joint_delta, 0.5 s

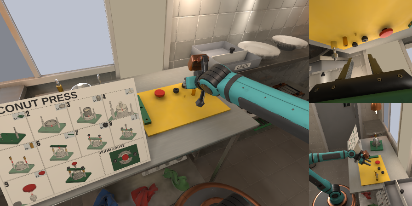R joints -7 -31 128 -30 33 38, 518 -5 132, 80 -18 -57, 22 98 1, 44. Base. Camera 4 398 533, 70 -30 -64, -39 -92 1

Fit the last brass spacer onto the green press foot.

R558521554386452632500 B500500500
